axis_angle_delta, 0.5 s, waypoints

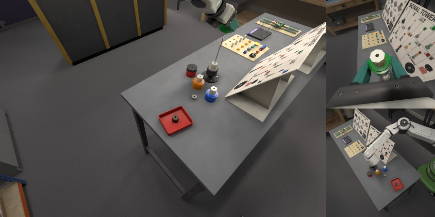R 845 -416 279, -1 -80 -60, -100 1 0, 55. Base. Head -36 54. Camera 501 152 546, 48 -34 -81, -59 -81 0

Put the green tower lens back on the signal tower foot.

position: 0.1 0.1 -6.0; gripper: 4.7
base: 0.0 0.0 0.0
head: 0.1 0.0
